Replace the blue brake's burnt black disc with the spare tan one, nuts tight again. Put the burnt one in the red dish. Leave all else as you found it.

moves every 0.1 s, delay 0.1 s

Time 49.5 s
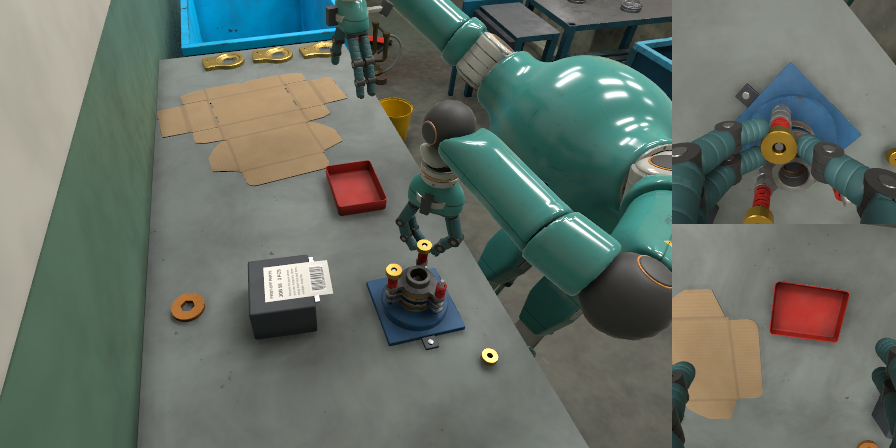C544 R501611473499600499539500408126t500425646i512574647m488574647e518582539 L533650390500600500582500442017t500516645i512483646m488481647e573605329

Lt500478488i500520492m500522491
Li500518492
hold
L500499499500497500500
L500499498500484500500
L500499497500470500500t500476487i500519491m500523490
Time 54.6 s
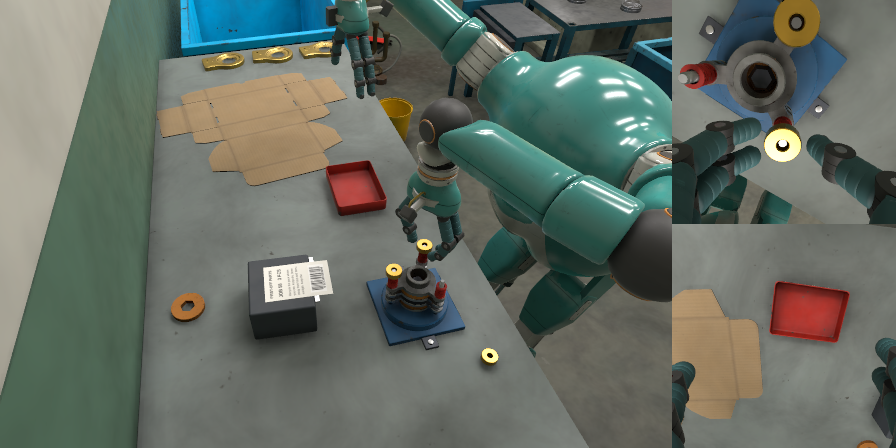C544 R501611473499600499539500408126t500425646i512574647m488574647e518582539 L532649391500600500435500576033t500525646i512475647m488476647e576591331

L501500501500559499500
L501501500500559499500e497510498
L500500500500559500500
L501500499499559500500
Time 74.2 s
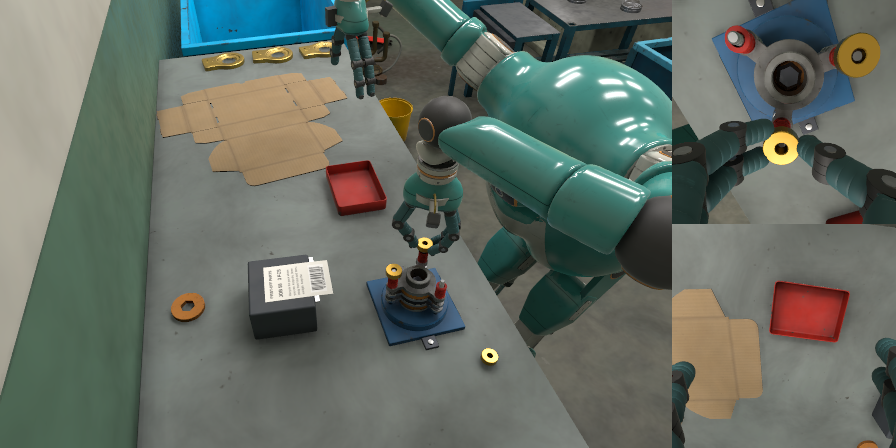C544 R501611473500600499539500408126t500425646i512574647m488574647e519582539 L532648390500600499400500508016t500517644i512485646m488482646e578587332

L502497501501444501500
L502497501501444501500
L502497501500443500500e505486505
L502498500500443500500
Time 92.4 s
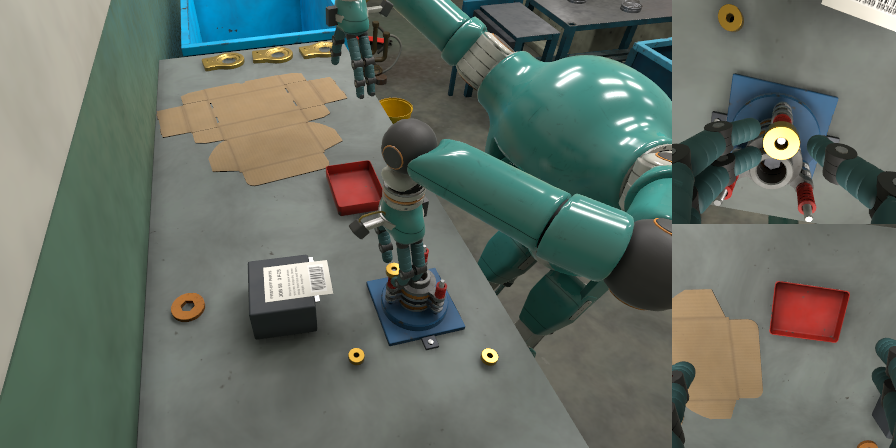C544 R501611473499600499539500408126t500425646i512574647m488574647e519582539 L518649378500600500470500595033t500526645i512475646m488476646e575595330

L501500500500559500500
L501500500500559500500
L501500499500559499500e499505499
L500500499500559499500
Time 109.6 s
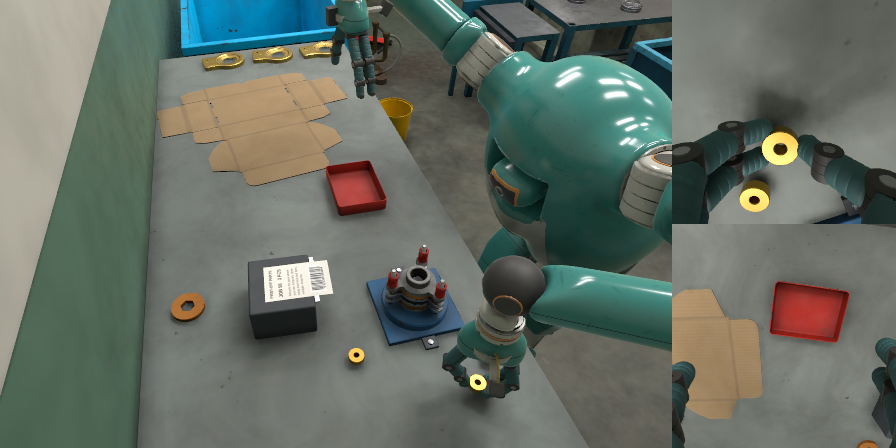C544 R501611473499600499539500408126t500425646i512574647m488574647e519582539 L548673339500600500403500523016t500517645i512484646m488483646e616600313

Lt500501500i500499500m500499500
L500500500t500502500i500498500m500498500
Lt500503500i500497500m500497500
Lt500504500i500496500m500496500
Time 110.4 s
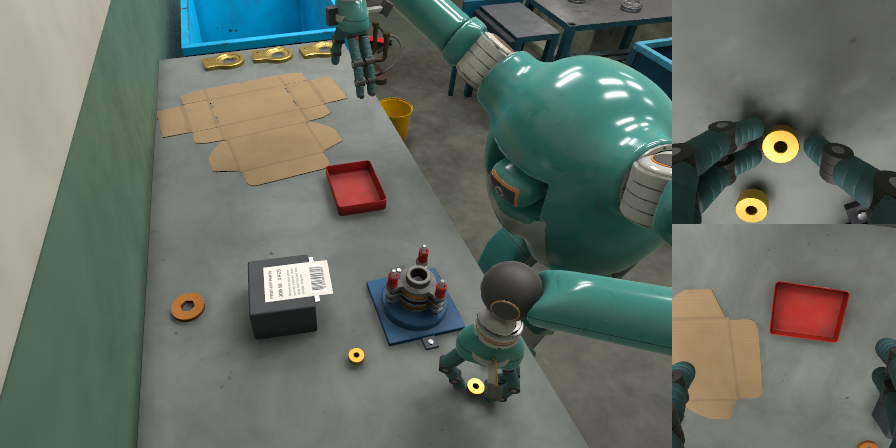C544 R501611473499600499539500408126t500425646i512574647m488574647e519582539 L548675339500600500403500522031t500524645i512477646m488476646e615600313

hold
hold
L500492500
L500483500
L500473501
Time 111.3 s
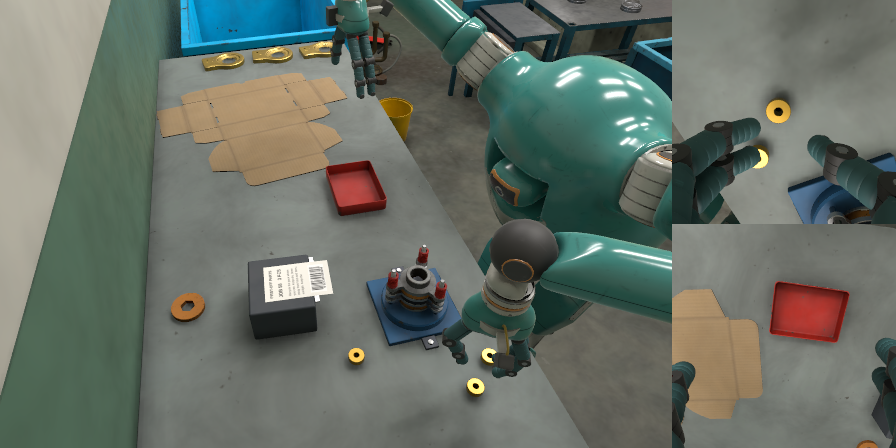C544 R501611473499600499539500408126t500425646i512574647m488574647e519582539 L547656341500600500402500519034t500526645i512475646m488475646e617596314

L490466531500488500500i500503500m500502500
L486478540500484500500t500498500m500501500
L484489545500482500500t500494499i500504499m500504499e467484513
L485497544500482500500t500499500i500501500m500501500e467485515
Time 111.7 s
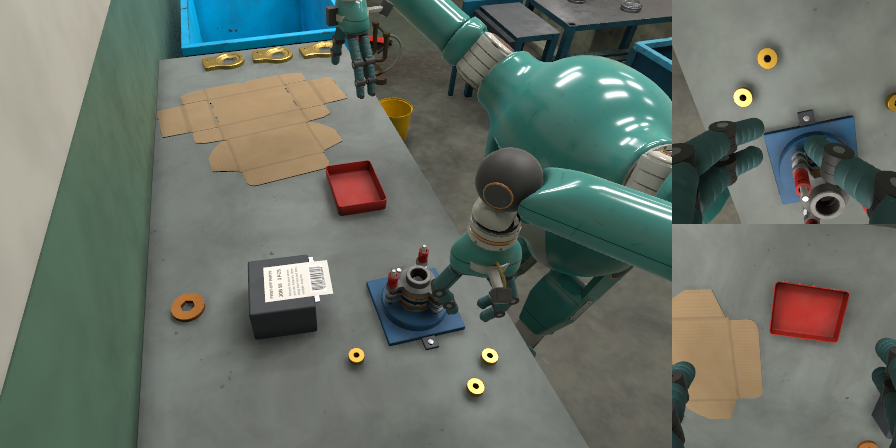C544 R501611473499600499539500408126t500425646i512574647m488574647e519582539 L542643356500600500400500499028t500523645i512478646m488477646e608590317

L487502539500484500500t500496499i500504499m500504499e471489514
L492510526501489500500t500503501i500499501m500499501
L495515514501494500500t500502501
L498518505
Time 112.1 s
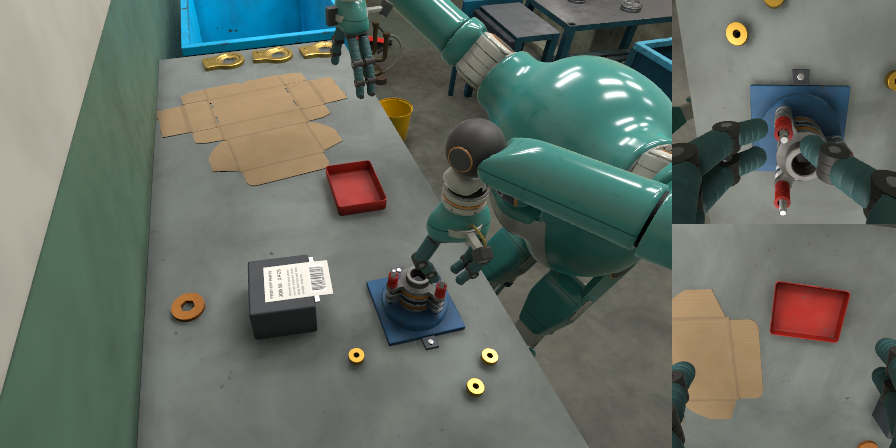C544 R501611473500600499539500408126t500425646i512574647m488574647e519582539 L537645371500600500402500478024t500521645i512480646m488479646e595585323

L500519501t500497500i500504500m500503500
L500517500500500501500t500495500i500505500m500510500
L500512500t500495500i500506500m500505500
L500506500t500495500i500505500m500505500
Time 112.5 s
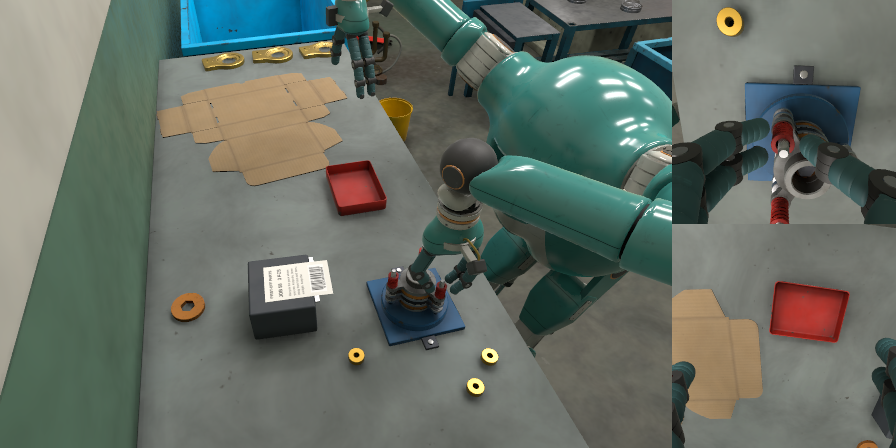C544 R501611473499600499539500408126t500425646i512574647m488574647e519582539 L537653371500600500403500477019t500519645i512482647m488483647e593588323

Lt500495500i500505500m500504500
Lt500497500i500501500m500501500
Lt500497499i500503499m500503499
Lt500494497i500505498m500505498
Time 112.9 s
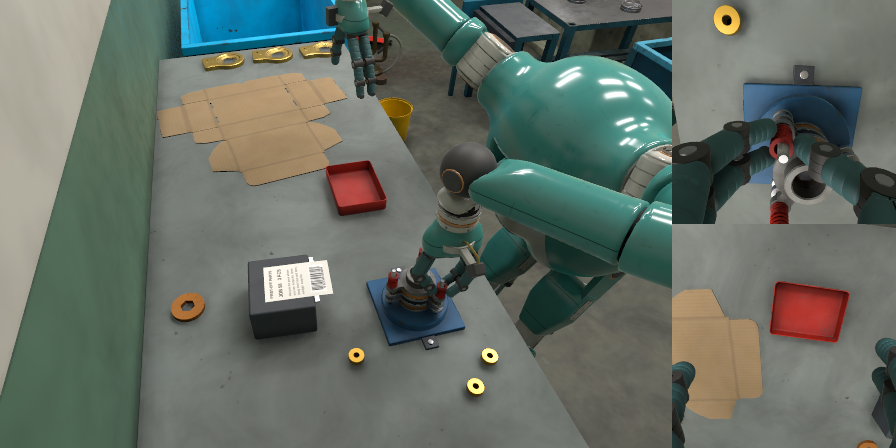C544 R501611473499600499539500408126t500425646i512574647m488574647e519582539 L537654371500600500403500477011t500515646i512486647m488486647e593588323

hold
Lt500496499i500504499
Lt500495499i500504499
L500499500t500495498m500504499
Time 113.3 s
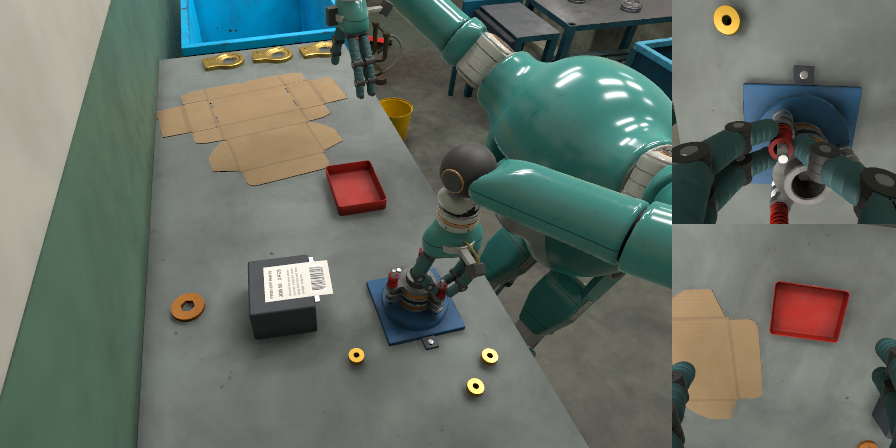C544 R501611473499600499539500408126t500425646i512574647m488574647e519582539 L537654371500600500403500477009t500514645i512488646m488488646e593588323

L500492500t500494498i500505499
L500485500t500493497i500505498
L500479500m500505499
L500477499i500506498
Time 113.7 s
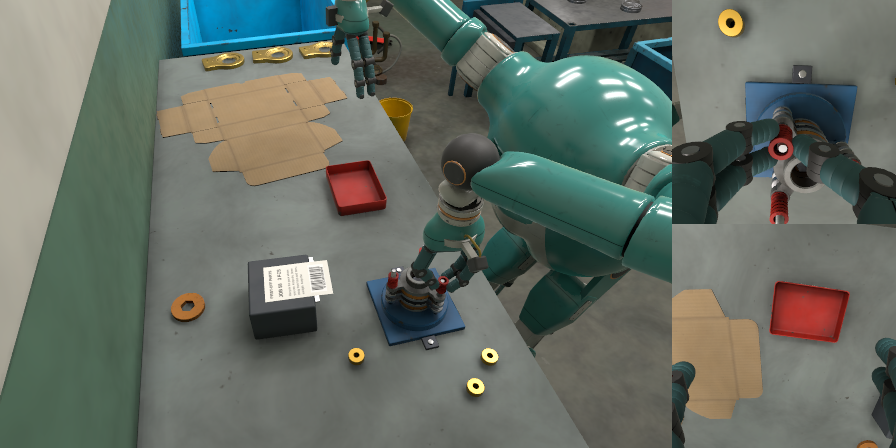C544 R501611473499600499539500408126t500425646i512574647m488574647e519582539 L537649371500600500403500477008t500514645i512488646m488489646e593587323

L499479498m500505498
L496483495e502493503
L488488485e500496502
L480494475e496501501
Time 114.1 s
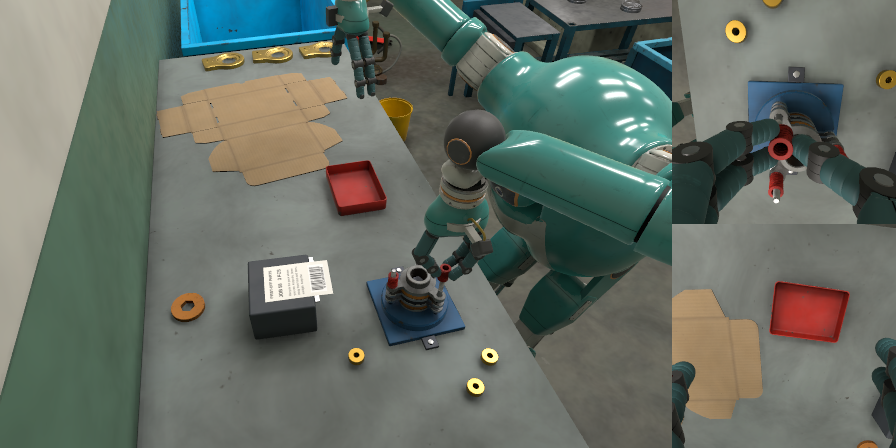C544 R501611473499600499539500408126t500425646i512574647m488574647e519582539 L535641369500600500403500477007t500513645i512488646m488489646e595585324

L474500468500500499500
L471504464
L471511464m500505498
L474521467t500492497
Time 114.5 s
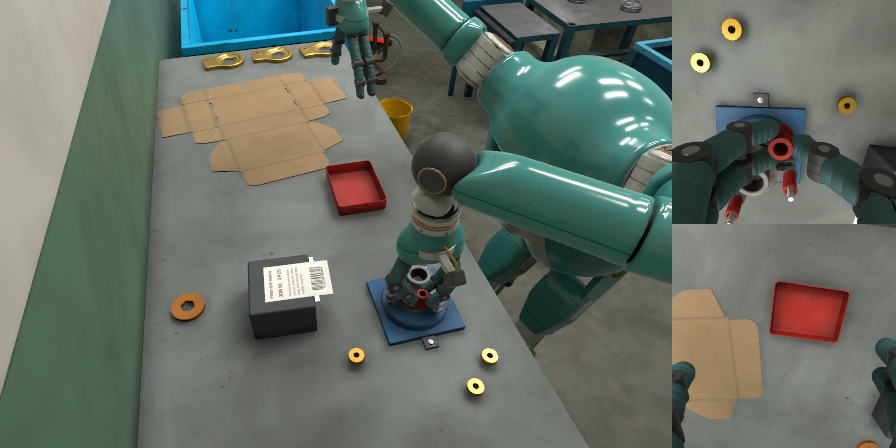C544 R501611473499600499539500408126t500425646i512574647m488574647e519582539 L524641355501600500403501477007t500513645i512488647m488489646e592587324

L480532474i500507497m500506498
L485540481
L490544488e493516497
L495544494e495515497
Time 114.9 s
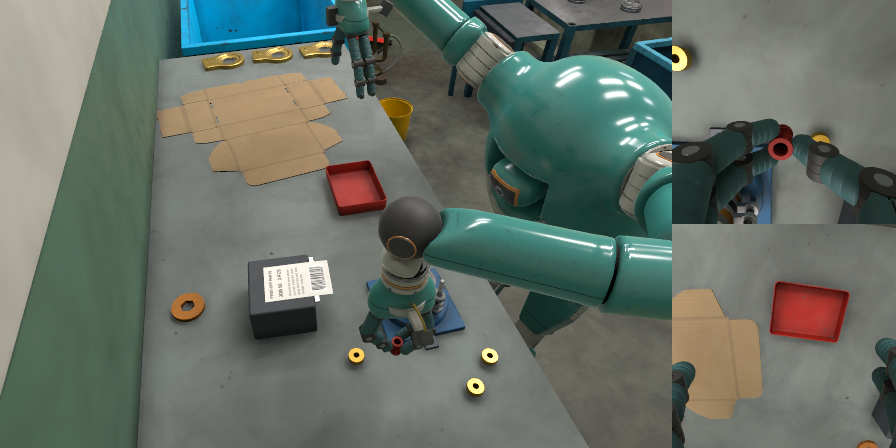C544 R501611473499600499539500408126t500425646i512574647m488574647e519582539 L515656345501600500403501477007t500513645i512489646m488489646e587594323

L498536498e496511498
L500528500
L500518500
L500513500t500494498i500505498m500505498
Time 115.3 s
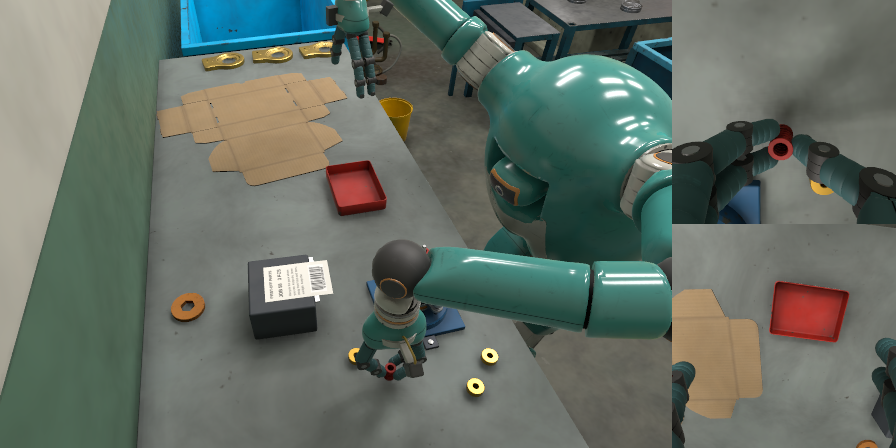C544 R501611473499600499539500408126t500425646i512574647m488574647e519581540 L514671344500600500403500477007t500513645i512489646m488489646e585599322

L500506500t500498499i500502499m500502499
L500502500t500501500i500499500m500499500
Lt500502500i500498500m500497500
Lt500503500i500496500m500496500
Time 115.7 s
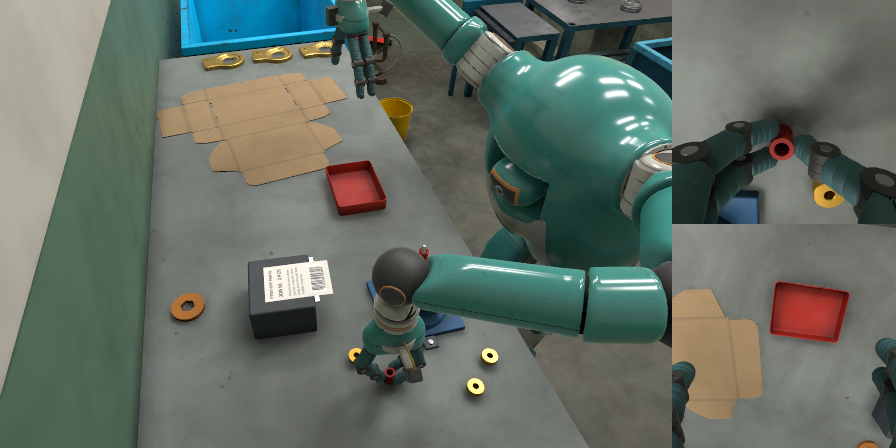C544 R501611473499600499539500408126t500425646i512574647m488574647e519581540 L514673344500600500403500477010t500515645i512488646m488488646e584600322

Lt500504500i500495500m500495500
Lt500508500i500491500m500491500
Lt500506500i500493500
hold
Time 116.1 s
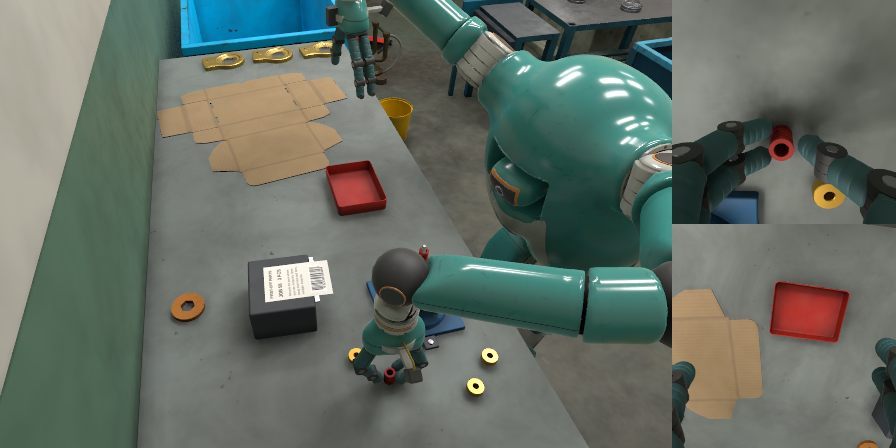C544 R501611473499600499539500408126t500425646i512574647m488574647e519581540 L514673343500600500403500477022t500520645i512482646m488482646e584601322

hold
hold
hold
L500491500
L500482500
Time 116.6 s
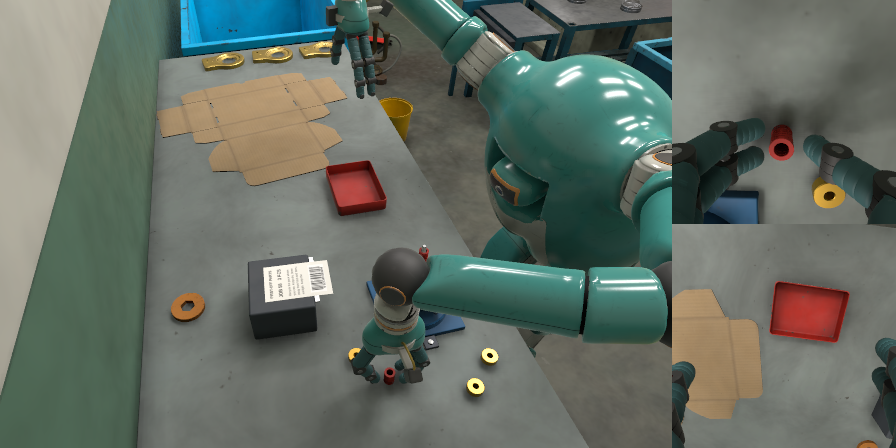C544 R501611473499600499539500408126t500425646i512574647m488574647e519581540 L515673343500600500403500477027t500523645i512478646m488478646e584601322

L500473501
L501466503
L503458508
L506455515
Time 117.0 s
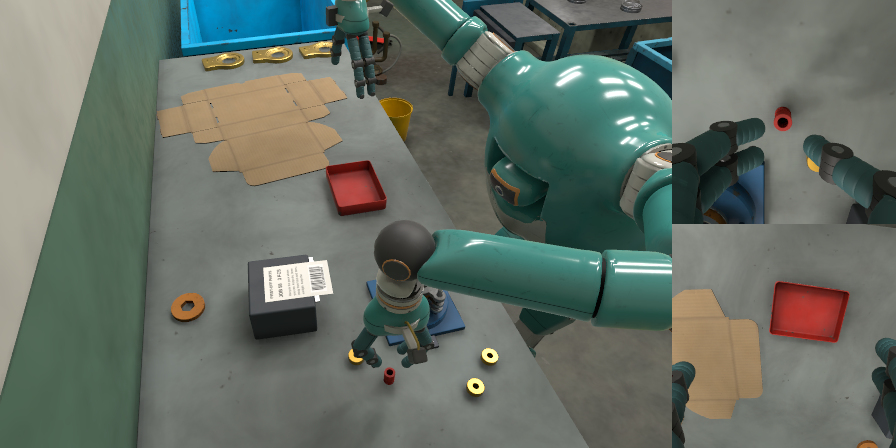C544 R501611473499600499539500408126t500425646i512574647m488574647e519581540 L515660344500600500403500477028t500523645i512478646m488478646e586596323

L510459526
L513468535e502481508
L516481543e500484508
L518492548e497488508
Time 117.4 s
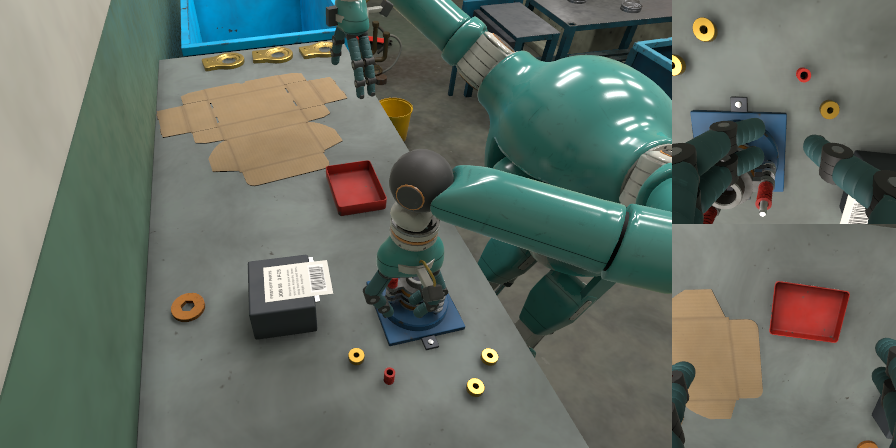C544 R501611473500600499539500408126t500425646i512574647m488574647e519581539 L520644357500600500403500477028t500523645i512478646m488478646e587589325

L518498549501500500500
L518500549
L517501547
L515502543
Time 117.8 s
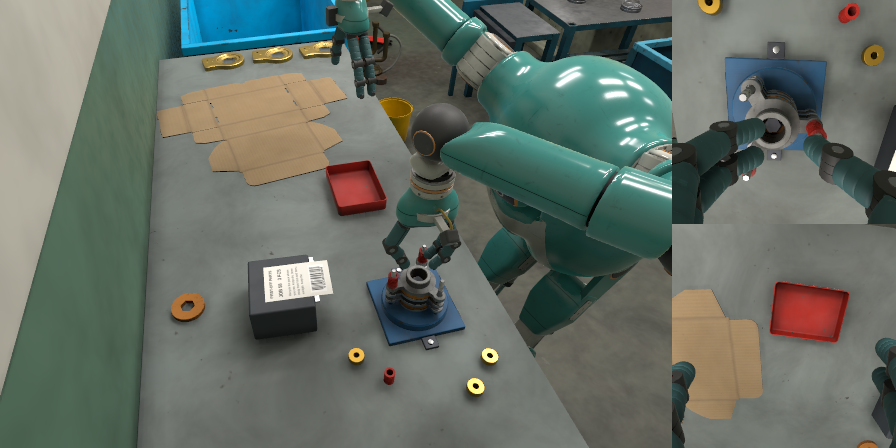C544 R501611473499600499539500408126t500425646i512574647m488574647e519582539 L528643379500600500403500477028t500523645i512478646m488478646e585584329

L511508531
L507514518
L503518508e496502501
L501520502t500497500i500504500m500503500
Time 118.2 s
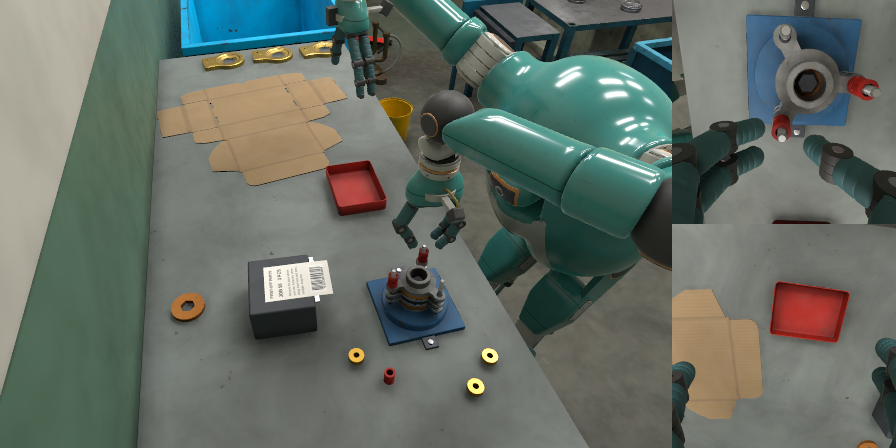C544 R501611473499600499539500408126t500425646i512574647m488574647e519582539 L532647391500600500403500477028t500523645i512478646m488478646e580582333

L500517500t500490500i500510500m500511500
L500513500t500497500i500502500m500502500
L500507500t500499500i500502500m500501500
Lt500496500i500504500m500504500
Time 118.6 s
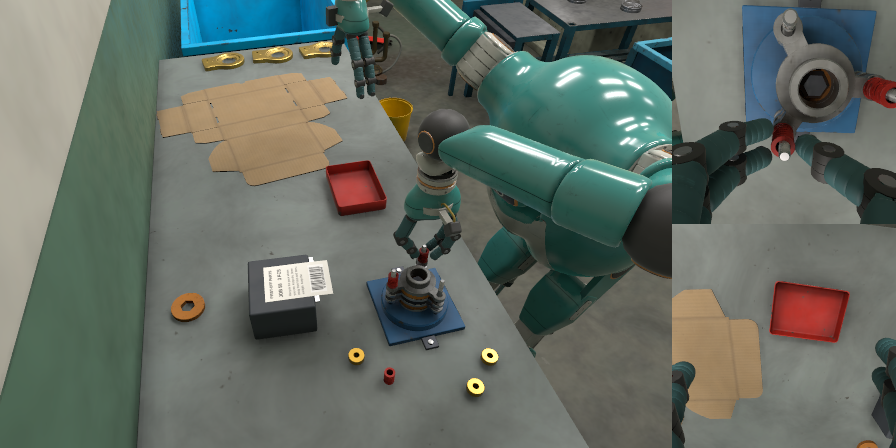C544 R501611473499600499539500408126t500425646i512574647m488574647e519582539 L532654391500600500403500477017t500517645i512484646m488483646e578584333

Lt500496499i500504499m500504499
Lt500498500i500503500m500502500
Lt500499500
Lt500496498i500502499m500502499
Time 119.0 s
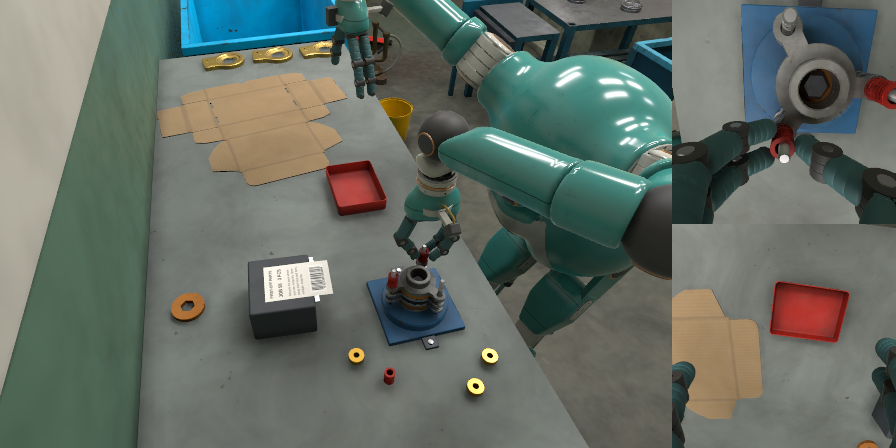C544 R501611473499600499539500408126t500425646i512574647m488574647e519582539 L532654391500600500403500477013t500516645i512486646m488486646e578585333

Lt500492497i500505498m500505498
Lt500491496i500506498m500506498
L500498500
L501491500t500492497
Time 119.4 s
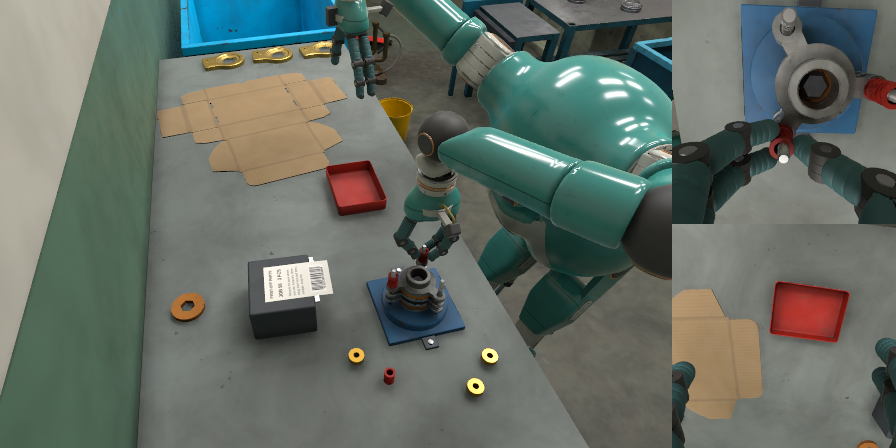C544 R501611473499600499539500408126t500425646i512574647m488574647e519582539 L532654391500600500403500477008t500514644i512489645m488488645e578585333

L501483500
L501477500
L500474500i500505498
L496478503m500504499
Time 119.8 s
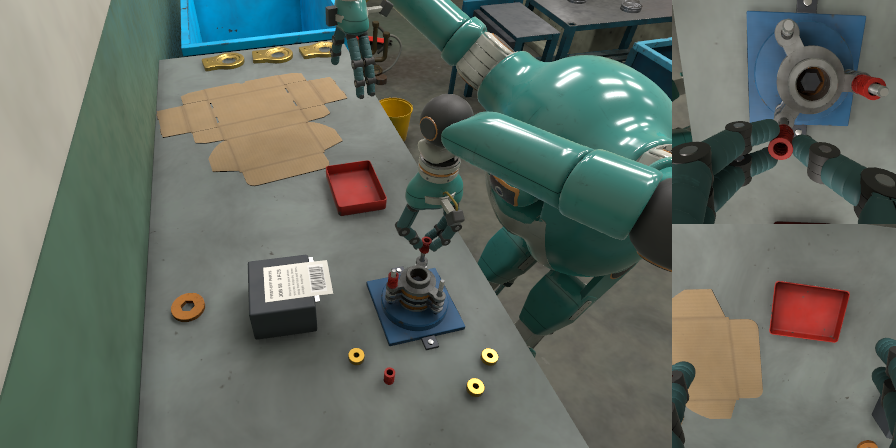C544 R501611473499600499539500408126t500425646i512574647m488574647e519582539 L532646391500600500403500477008t500513644i512488646m488488645e580583333

L490484508
L479491518i500506498
L469497527e472496528
L464506531e467501533
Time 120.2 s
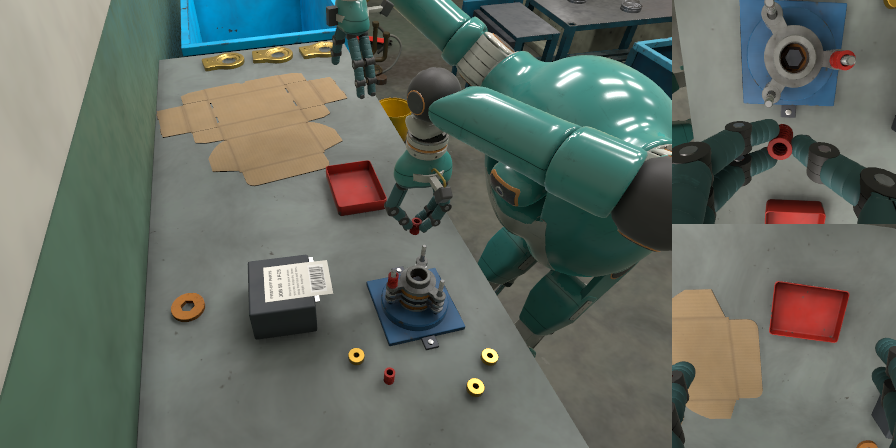C544 R501611473499600499539500408126t500425646i512574647m488574647e519582539 L526640396500600500403501477008t500513644i512488646m488488645e576580338

L463513532e467506534
L469527527
L476538521
L484546514
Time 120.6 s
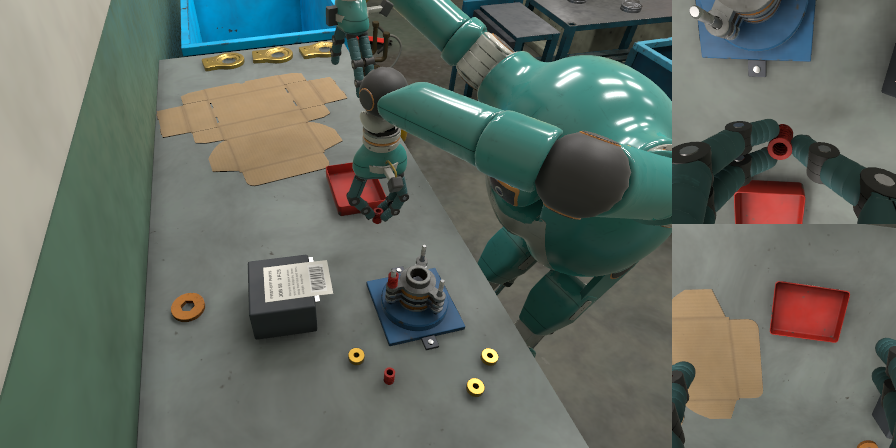C544 R501611473499600499539500408126t500425646i512574647m488574647e519582539 L511648409501600500403501477008t500513644i512488646m488488645e562583353

L491549508
L496542504
L499532501
L500522500
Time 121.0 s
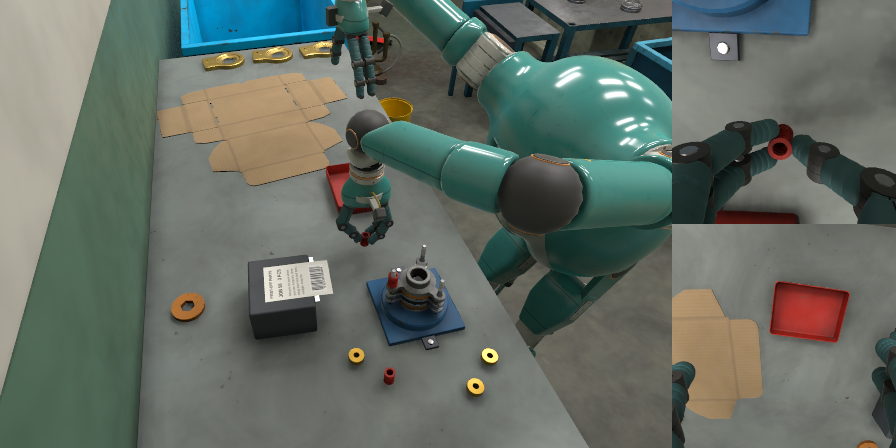C544 R501611473499600499539500408126t500425646i512574647m488574647e519582539 L507668412501600500403501477008t500513644i512488646m488488645e554593357

L500514500t500495498i500505498
L500507500t500498500i500502500m500501500
Lt500501500i500499500m500499500
Lt500502500i500498500m500498500
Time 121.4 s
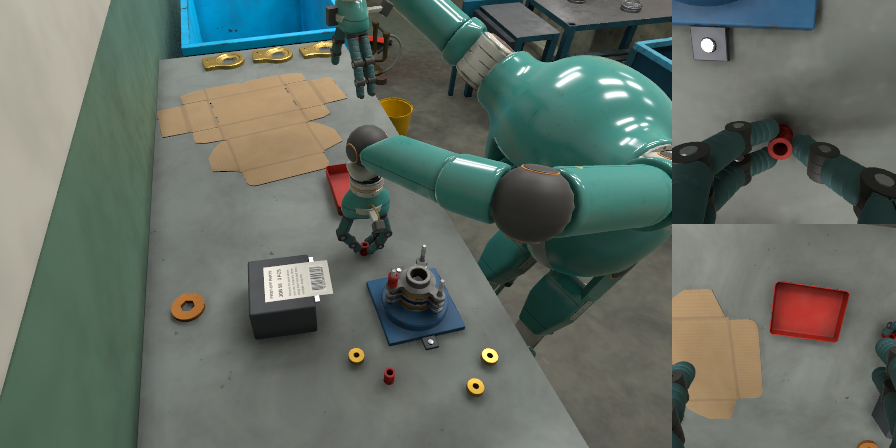C544 R501611473499600499539500408126t500425646i512574647m488574647e519582539 L507673412500600500403500477009t500514645i512488646m488488646e553596356

Lt500503500i500496500m500496500
Lt500504500i500495500m500495500
Lt500507500i500492500m500493500
Lm500494500
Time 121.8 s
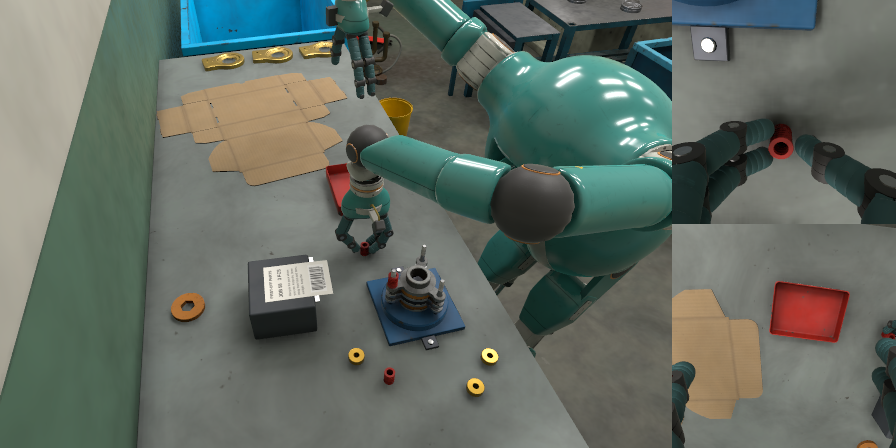C544 R501611473499600499539500408126t500425646i512574647m488574647e519582539 L507673412500600500403500477016t500518645i512484646m488484646e553596356

Lm500495501
Lt500502501
Li500499501
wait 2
L500501500
hold
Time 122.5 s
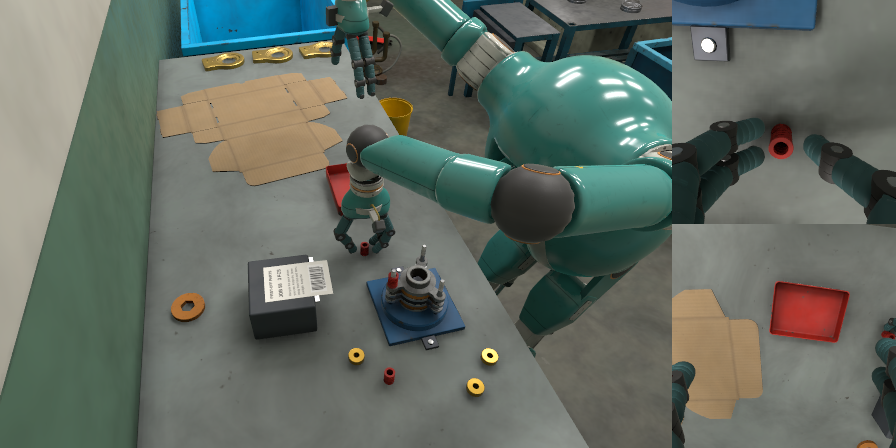C544 R501611473499600499539500408126t500425646i512574647m488574647e519582539 L507673412500600500403500477028t500523646i512478647m488478646e553596356

hold
hold
L500491500
L500481500e505489499
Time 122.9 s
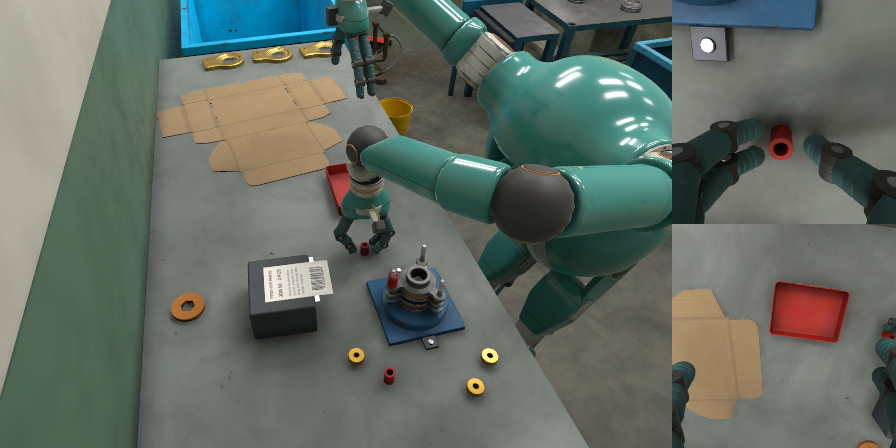C544 R501611473499600499539500408126t500425646i512574647m488574647e519582539 L508673412500600500403500477028t500523646i512478647m488478646e553596356

L500471499500501500500e507483500
L502464496500504500500
L503456490500512500500
L505454482500522500500
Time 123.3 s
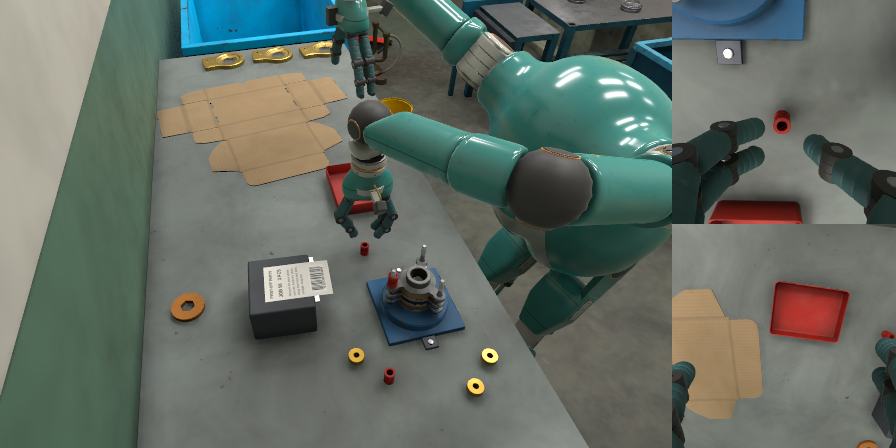C544 R501611473499600499539500408126t500425646i512574647m488574647e519582539 L508659411500600500402500482028t500523646i512478647m488478647e556590356

L508461472500536500500
L511472464499547500500
L513485459499553499500
L513494458499556499500e523507469
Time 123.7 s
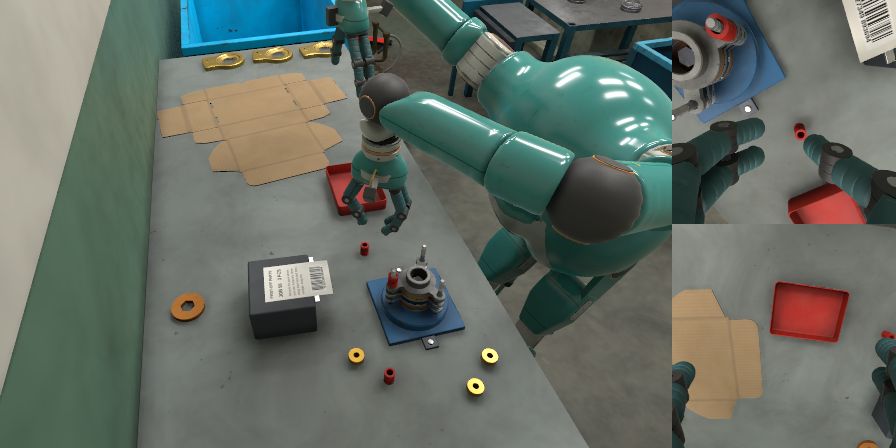C544 R501611473499600499539500408126t500425646i512574647m488574647e519582539 L512643398499600500408499540028t500523646i512478647m488478647e564586347

L513499459499554499500
L512501462500550500500
L508508472500538500500
L505514483499524499500
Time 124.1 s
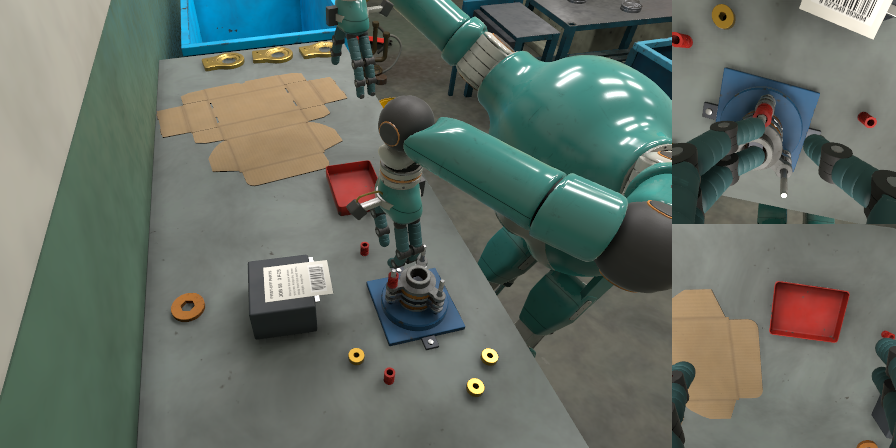C544 R501611473499600499539500408126t500425646i512574647m488574647e519582539 L517643380499600501462499593028t500523646i512478647m488478647e573591333

L502518492499512499500
L501520498t500495500i500505500m500504500
L500518500t500494500i500506500m500510500
L500513500t500494500
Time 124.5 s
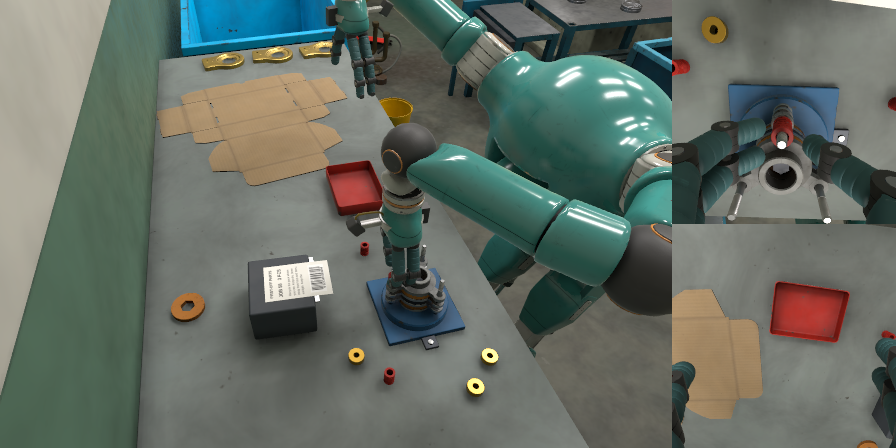C544 R501611473499600499539500408126t500425646i512574647m488574647e519582539 L518651377500600500477500597024t500521646i512480647m488480647e575596330

L500507501t500494500i500506500m500505500
Lt500499500i500502500m500501500
Lt500495498i500504499m500503499
Lt500492497i500507498m500506498
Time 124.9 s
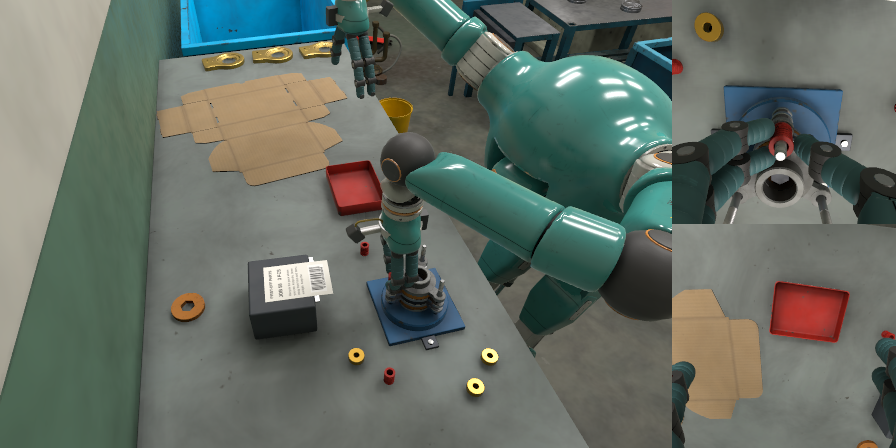C544 R501611473499600499539500408126t500425646i512574647m488574647e519582539 L518654378500600500477500597013t500516646i512485647m488487647e575597329

Lt500489496i500509497m500508497
Lt500493497i500507497m500506498
hold
Lt500493497i500507497
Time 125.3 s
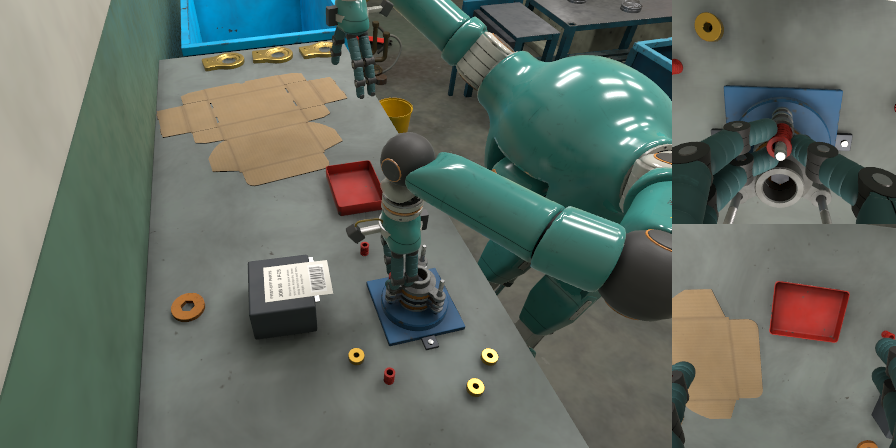C544 R501611473499600499539500408126t500425646i512574647m488574647e519582539 L518654378500600500477500597007t500513645i512487646m488489646e575597329

L500499500
L500492500
L500484500
L500479500t500492497m500505498
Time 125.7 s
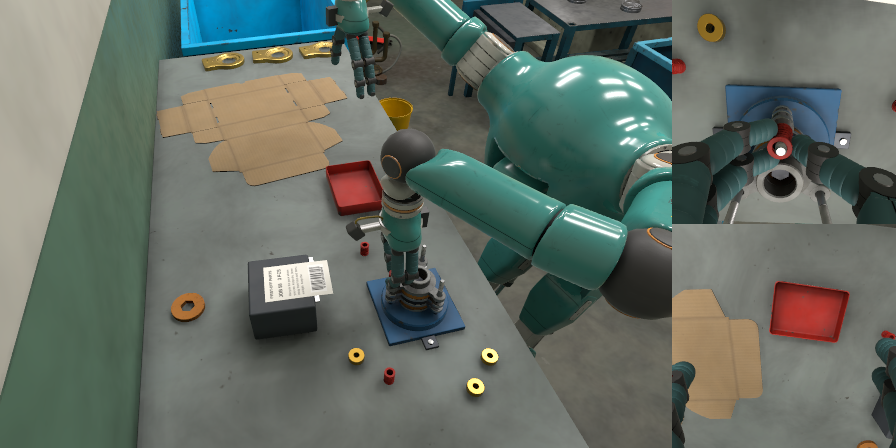C544 R501611473499600499539500408126t500425646i512574647m488574647e519582539 L518652378500600500477500597007t500513644i512487646m488490646e575597330

L500476499e503488503
L501478496e506488501
L503483492
L507490480
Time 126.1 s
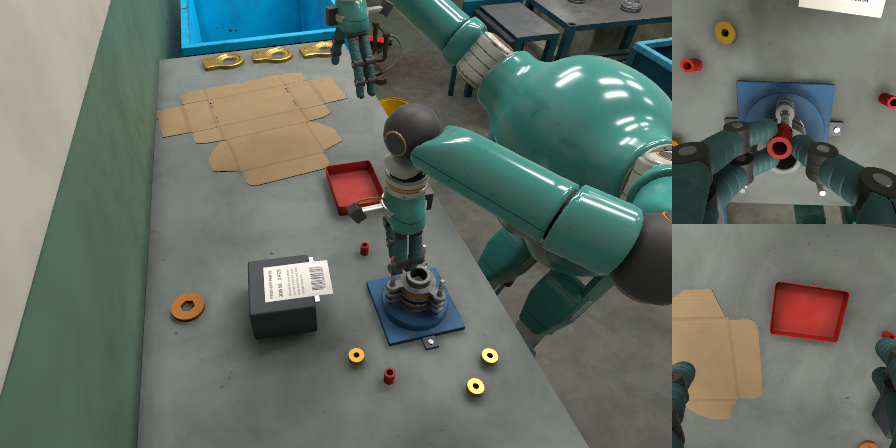C544 R501611473499600499539500408126t500425646i512574647m488574647e519582539 L519642376500600500477500597007t500512644i512487646m488490646e576592330

L511495468
L516499459
L517502455
L516510455
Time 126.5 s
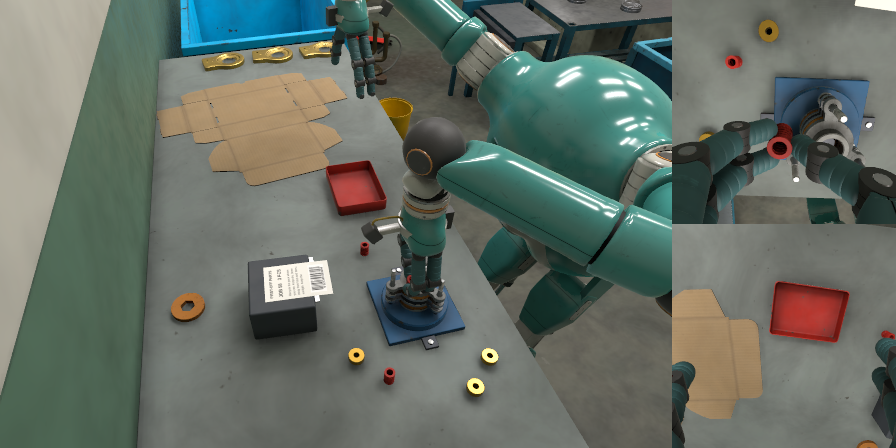C544 R501611473499600499539500408126t500425646i512574647m488574647e519582539 L524640362500600500477500597007t500512644i512487646m488490646e585593324

L515519459e530507485
L512531467
L509540475
L506545484
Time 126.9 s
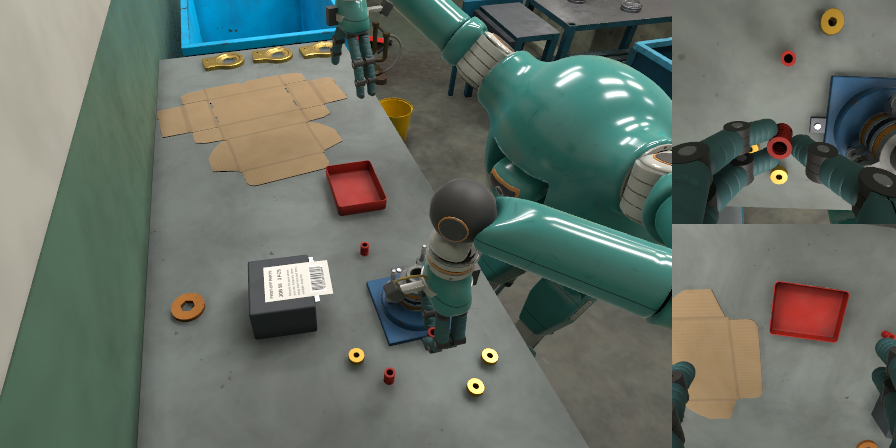C544 R501611473499600499539500408126t500425646i512574647m488574647e519581539 L530651345500600500477500597007t500512644i512487646m488490646e598597317

L503545492
L501538497
L500529499
L500519500
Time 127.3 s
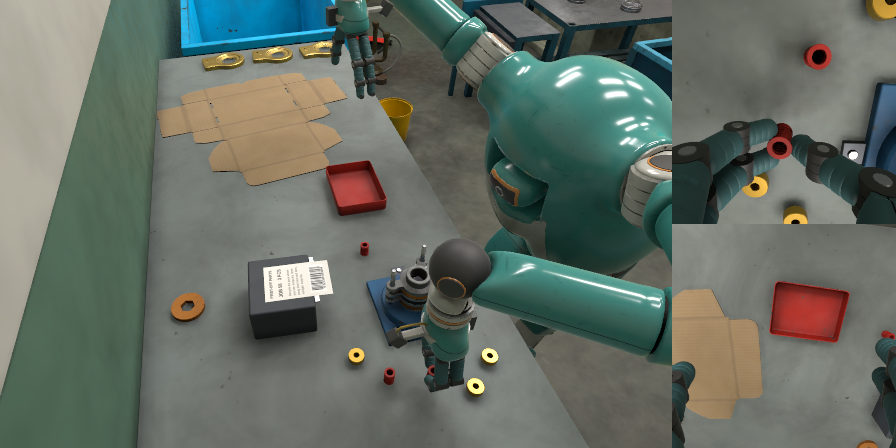C544 R501611473499600499539500408126t500425646i512574647m488574647e519582539 L531669342500600500477500597007t500512644i512487646m488490646e600604315

L500513500t500494498i500506498m500504499
L500506500t500498499i500502499m500501499
L500502500t500501500i500499500m500499500
Lt500502500i500498500m500498500
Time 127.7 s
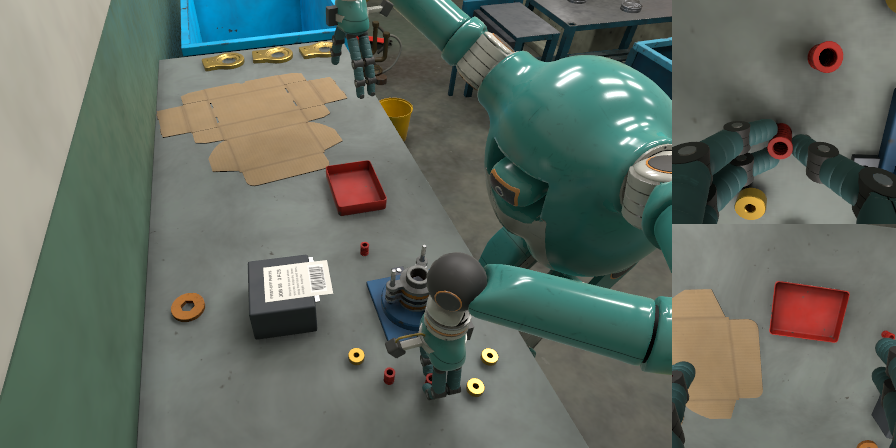C544 R501611473499600499539500408126t500425646i512574647m488574647e519581539 L531673342500600500477500597008t500513645i512487646m488489646e600606314

Lt500503500i500497500m500496500
Lt500504500i500495500m500495500
Lt500507500i500492500m500491500
Li500494500
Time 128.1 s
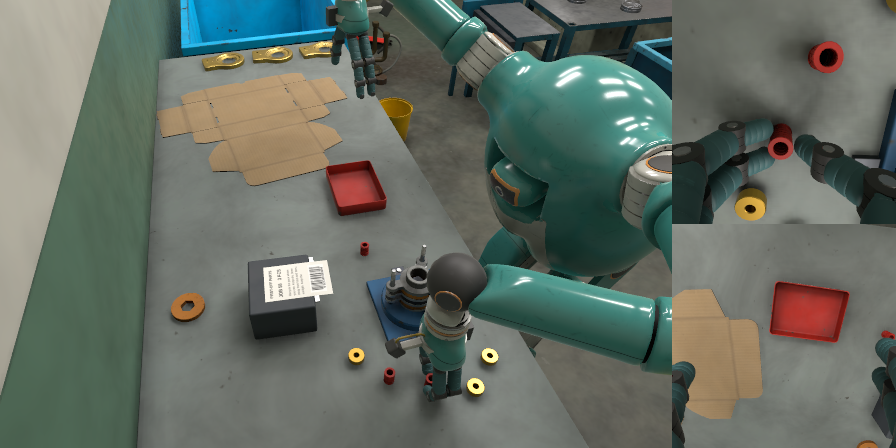C544 R501611473499600499539500408126t500425646i512574647m488574647e519581539 L531674342500600500477500597016t500517645i512483646m488485646e600606314

Lt500505500
Lm500497501
hold
hold
L500492500
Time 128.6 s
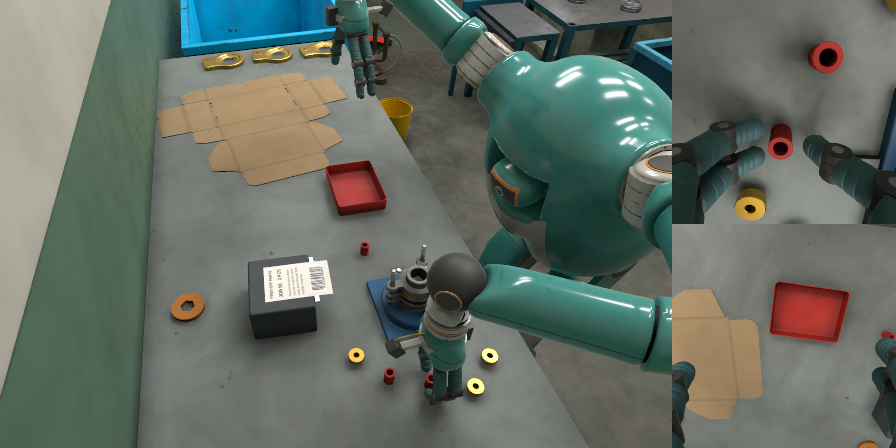C544 R501611473499600499539500408126t500425646i512574647m488574647e519581539 L531674342500600500477500597027t500523645i512478646m488478646e600606314

L500482500
L500474501e502489502
L500468503e502486503
L500460508500501500500e500485504
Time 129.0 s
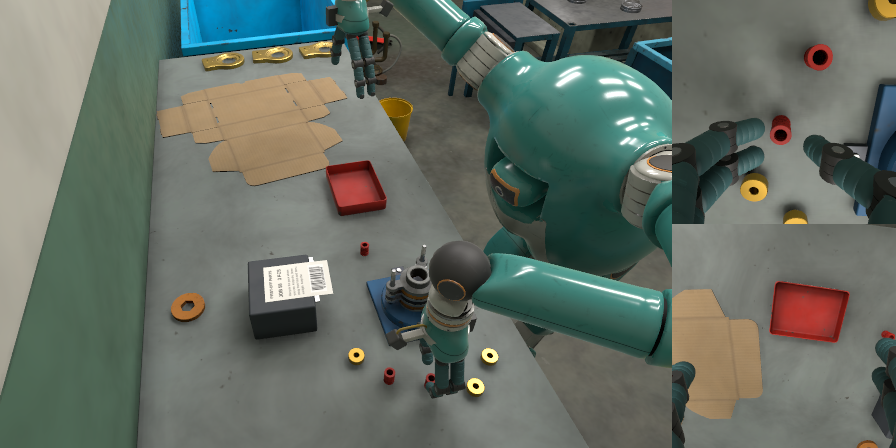C544 R501611473499600499539500408126t500425646i512574647m488574647e519581539 L531667342500600500477500597028t500523645i512478646m488478647e600603315

L500456515500502500500t500505500i500495500m500495500e495485506
L499461527500503500500t500510500i500490500m500490500e489485508
L498472538500504500500e483487510
L497483545500504500500
